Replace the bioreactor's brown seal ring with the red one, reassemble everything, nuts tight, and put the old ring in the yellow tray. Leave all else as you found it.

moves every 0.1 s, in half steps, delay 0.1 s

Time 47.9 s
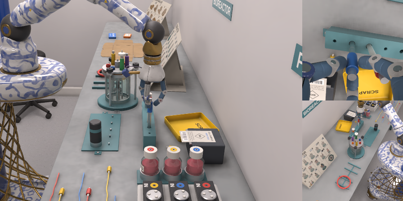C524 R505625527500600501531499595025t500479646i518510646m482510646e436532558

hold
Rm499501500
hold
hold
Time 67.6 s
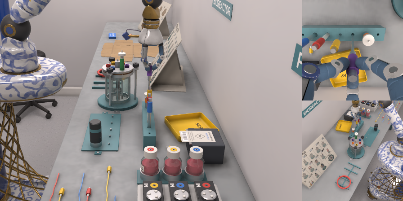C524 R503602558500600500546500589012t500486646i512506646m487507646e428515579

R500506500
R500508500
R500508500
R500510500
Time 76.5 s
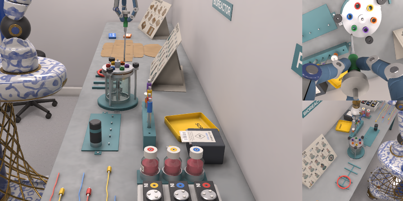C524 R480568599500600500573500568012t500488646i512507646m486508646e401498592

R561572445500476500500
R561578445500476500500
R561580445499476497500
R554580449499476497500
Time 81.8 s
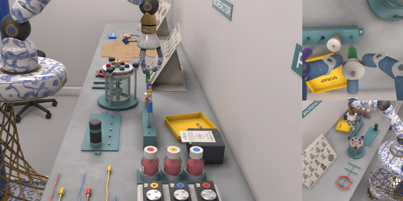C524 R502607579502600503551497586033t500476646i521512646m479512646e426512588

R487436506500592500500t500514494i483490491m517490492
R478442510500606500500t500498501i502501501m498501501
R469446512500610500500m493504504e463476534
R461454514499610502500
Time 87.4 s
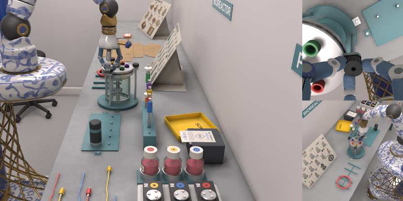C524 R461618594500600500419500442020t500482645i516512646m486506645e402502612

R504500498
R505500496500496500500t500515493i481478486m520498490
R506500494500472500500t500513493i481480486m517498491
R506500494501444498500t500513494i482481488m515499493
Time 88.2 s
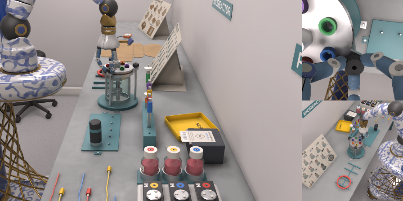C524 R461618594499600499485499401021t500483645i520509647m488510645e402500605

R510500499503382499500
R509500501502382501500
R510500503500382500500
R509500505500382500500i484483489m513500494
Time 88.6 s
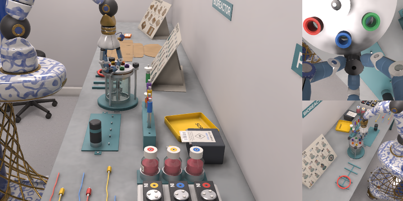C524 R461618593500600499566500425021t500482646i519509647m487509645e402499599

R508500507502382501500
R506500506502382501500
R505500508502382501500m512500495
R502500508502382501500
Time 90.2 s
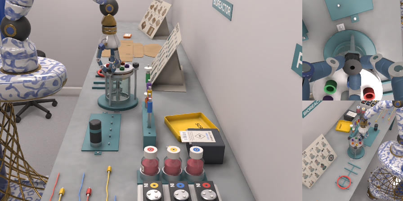C524 R461617594500600500414500551021t500480646i517510646m489511645e403499585

R501500498502402501500
R504500498501424498500
R504500498500458500500t501513494m504493497
R503500499500486500500
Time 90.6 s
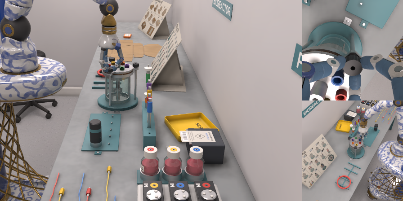C524 R461617594499600500400499498021t500481646i516511646m488511646e404499582

hold
hold
R500500500500500500500t501513494m504492497
hold
hold
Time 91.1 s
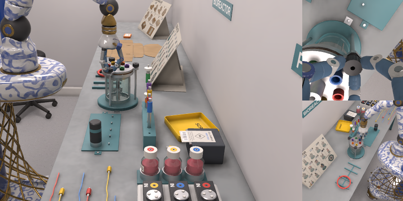C524 R461617594500600500400500497021t500481646i516511646m487510645e403499582

hold
R500500500500500500500
Rt501513494m503492498
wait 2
Rt501510496i489490494m502495498
R503500499t500503499i497496499m501499500
R505500499500502500500t500499500i501500500m500501500
Ri501500500m499501500
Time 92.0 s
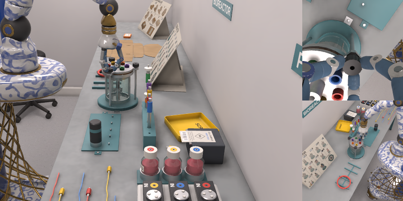C524 R461617594500600500400500497022t500480646i516512647m487511646e404499582

Rt500498500i502500500m498500500
Rt500497500
Rt500498500i502499499m498499499
Rt500500499
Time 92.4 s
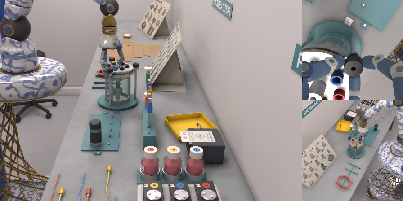C524 R462617594500600500400500497027t500477646i518513647m485512646e404499582

R500498500500506500500t500501500
R500496500500524500500
R498494499500550500500
R498492499498582499500i499500500
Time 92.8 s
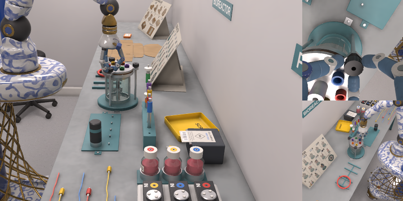C524 R462617594500600500400500510028t500478646i520512646m483511645e403499583

R498494499498606499500
R500496500500616500500
R500498500500618500500t500499500i501500500m498501501
R501500498500620500500
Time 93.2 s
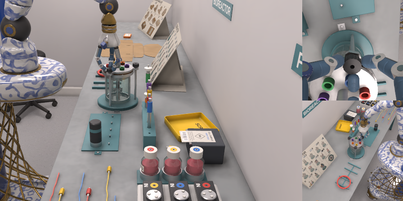C524 R462616594500600500435500576027t500478646i519512646m484511645e402498586

R500500500498620499500m497501501
R500500500498618499500
R500500500500618500500m498500500
R500500500500620500500
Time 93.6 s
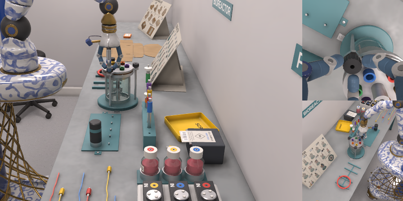C524 R462616594500600500517500599030t500477646i520512646m481512646e402498589

R500500500500620500500
R500498500500618500500
R500498500500618500500
R500500500498618499500
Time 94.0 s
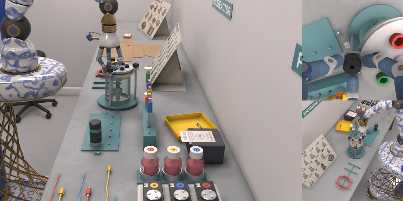C524 R462616594500600500587500550031t500477646i520512646m480512646e401498591

R500500500498620499500t500499500
R500500500500620500500
R500500500500618500500e500502523
R500500500500620500500
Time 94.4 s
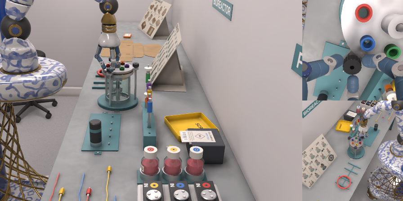C524 R462616594500600500594500465031t500476646i520512646m480512646e401498595

R499500502498620499500
R498500499498618499500
R500500500498618499500
R500498500500620500500
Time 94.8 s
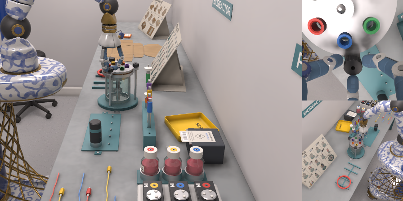C524 R461616594500600500533500406031t500476646i520512646m480512646e401499599

R500498500500620500500
R500500500498618499500
R500500500498618499500
R500500500498620499500
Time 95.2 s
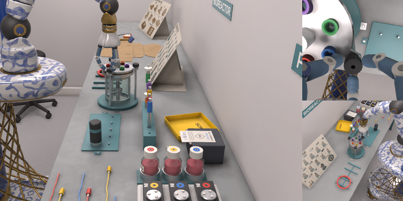C524 R462616594500600500449500414031t500476646i520512646m480512646e401500604

R500500500498620499500
R500500500498620499500
R500500500500614500500e500514542
R500500500500596500500e501520557
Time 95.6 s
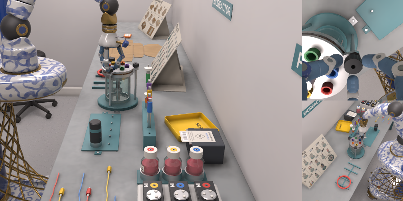C524 R462616594500600500401500485031t500476646i520512646m480512646e401502611

R500498500498570499500e501524561
R500498500498538499500
R500500500500512500500
hold
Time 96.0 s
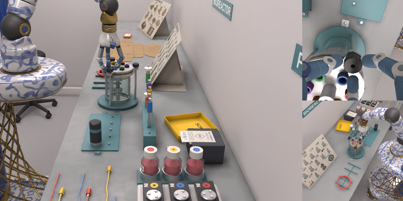C524 R462616594500600500404500528031t500476646i520512646m480512646e401505619

hold
R500502500t500503500i498498500m502498500e504506509
R499506497t500504500i497498500m503498500e505510515
R501508498t500504500m503498500
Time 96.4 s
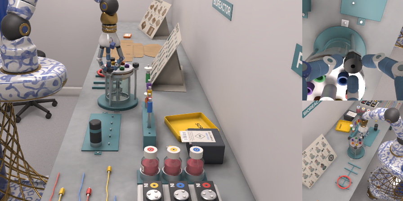C524 R462616594500600500404500527029t500477646i519511646m481511646e402506621

R500508500t500504500i497498500m504498500
Rt500504500i501500500m504498500
R498502499500496500500t500501500i499499500m501500500
R499500497500472500500t500505498i493496497m506496497
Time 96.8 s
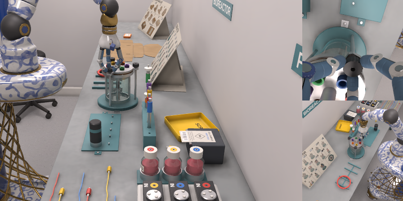C524 R462617594500600500404500527024t500481647i518511646m483510647e402506621

R499500497500444500500t500509495i486492493m512493493
R500500500500416500500t500510495m514493492
R500500500502394501500t500509496i490493495m512494494
R500500500502384501500t500509496i489492494m513494493
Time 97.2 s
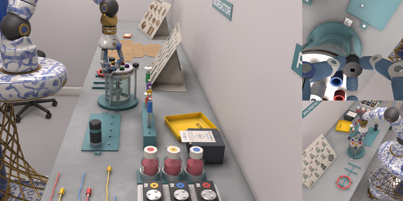C524 R462618594500600500402500480021t500482646i516510646m484509646e402504614

R500500500500382500500t500511495i487492493m515493492
R500500500500382500500i487491493m516492492
R500500500502382501500
R500498500502382501500t500511495
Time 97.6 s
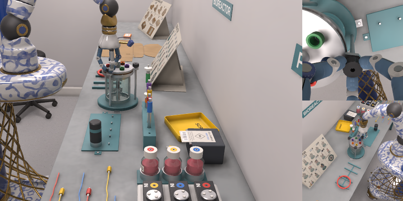C524 R462618594500600500452500412021t500482646i516510646m484509646e402501607

R500500500502382501500
R500500500500384500500
R500498500500384500500
R500500500502382501500
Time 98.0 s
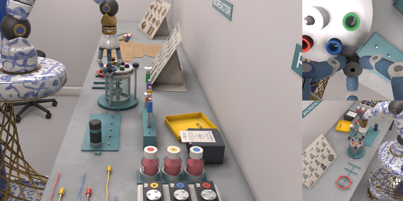C524 R462617594500600499535499406021t500482646i516509646m484509646e402499601

R500500500502382501500
R500500500502382501500
R500500500502384501500
R500500500500384500500
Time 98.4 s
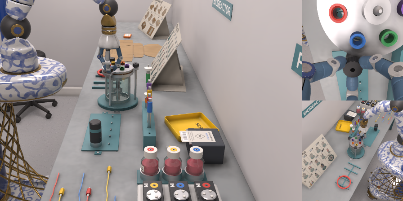C524 R462617594500600500594500466021t500482646i516509646m484509646e402499596

R500500500500382500500
R500500500499382502500e503500490
R502500501501382503500
R502500501502382501500
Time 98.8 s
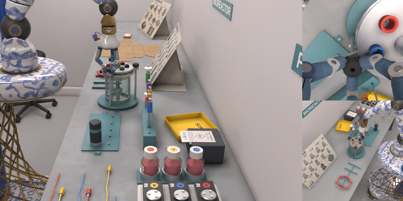C524 R462617594500600500587500550021t500482646i516509646m484509646e403499593

R500500500502382501500
R500500500500382500500
R500500500500382500500
R500498500500384500500
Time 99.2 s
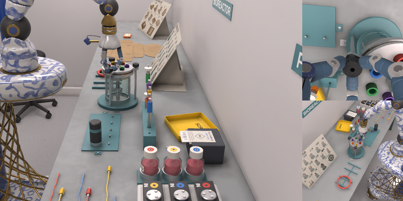C524 R462617594500600500518500598021t500481646i516509646m484509646e403498589

R500500500502382501500
R500500500502382501500
R500500500500384500500
R500500500500382500500e501500491
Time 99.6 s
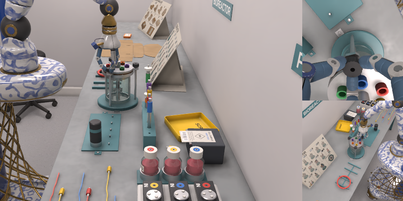C524 R462617594500600500437500578021t500482646i516509646m484509646e403499586

R500500500502386501500
R500500500502402501500
R500498500500426500500
R500500500500458500500
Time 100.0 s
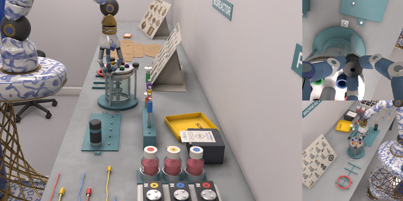C524 R462617594499600500401499512021t500482646i516509646m484509646e403499583

hold
hold
hold
Rt500506498i493496497m508496497
R500498500t500501500i499500500m501500500
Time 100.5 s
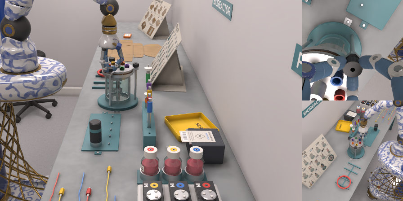C524 R462617594499600500400499500021t500481646i516509646m484509646e404499583

Rt500499500i501500500m499500500
Rt500498500i501501500m499501500
Rt500498499i502501499m498501499
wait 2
Rt500499500i501501500m499501500
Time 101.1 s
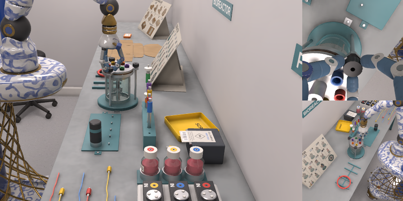C524 R462617594499600500400499501027t500478646i519511645m481511646e403499583

R500498500500512500500t500498501i501501501m498501501
R500496500500532500500
R500494500500562500500
R500492500498594499500
